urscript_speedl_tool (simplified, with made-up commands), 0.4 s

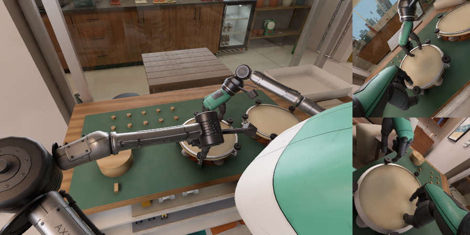R 137 497 567, 0 100 -1, -97 0 -24, 22, tips 15 21 124, 15 72 125, 7 44 74, -10 41 66, -22 39 59. L 75 469 396, -1 100 0, 6 0 -100, 18, tips 15 -23 125, 15 -70 126, 6 -43 74, -10 -40 66, -22 -39 60. Base. Camera 569, -1 64 77, 100 1 0

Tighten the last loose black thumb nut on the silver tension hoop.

right: speedl(in_tool([0.000, -0.001, 0.013, 0.00, 0.00, 0.00]), a=5)
right: rq_move(196)
right: set_thumb([-0.001, 0.002, 0.000])
right: set_index([0.000, 0.000, 0.000])
right: set_middle([0.000, 0.000, 0.000])
right: set_ring([0.000, 0.000, 0.000])
right: set_little([0.000, 0.000, 0.000])
left: speedl(in_tool([0.000, 0.000, 0.000, -0.01, 0.01, 0.00]), a=5)
left: rq_move(206)
left: set_thumb([0.000, 0.000, 0.000])
left: set_index([0.000, 0.000, 0.000])
left: set_middle([0.000, 0.000, 0.000])
left: set_ring([0.000, 0.000, 0.000])
left: set_little([0.000, 0.000, 0.000])
set_base([0.000, 0.000, 0.000])
